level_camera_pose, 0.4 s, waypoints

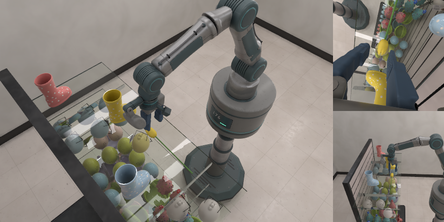R -69 810 540, -7 100 -4, -70 -8 -71, 46. Camera 1068, 0 80 60, 100 0 0
R483702385493600496430492429046

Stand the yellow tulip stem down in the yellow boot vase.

R483719385495600495428493431046
